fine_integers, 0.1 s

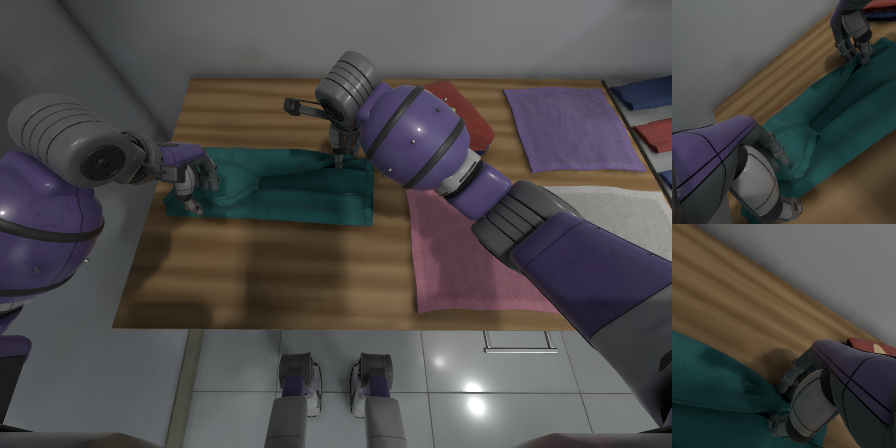R 524 -10 784, -25 4 -97, 95 -17 -25, 28, tips 15 26 124, 21 68 125, 4 70 125, -13 67 122. L 399 235 836, -20 2 -98, -97 10 20, 42, tips 14 -19 124, 21 -75 125, 4 -75 125, -12 -76 122. Base. Head 0 66. Camera 155 0 1261, 41 0 -91, 0 -100 0
52430,-965,78355,-22476,-18869,2423,2789,1504,2612,12403,2104,6843,12509,390,6959,12531,-1260,6735,12198,39910,23500,83592,20040,-22251,-2273,4157,1445,-1889,12437,2092,-7545,12536,391,-7548,12523,-1242,-7561,12189,0,0,0,13,11499

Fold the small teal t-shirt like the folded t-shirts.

52349,-971,78341,-22478,-18867,2429,2299,1504,2512,12403,2104,6743,12509,390,6859,12531,-1261,6476,12197,39912,23499,83591,20039,-22252,-2272,4157,1459,-1865,12438,2088,-7545,12534,394,-7535,12519,-1239,-7566,12185,0,1,0,14,11490
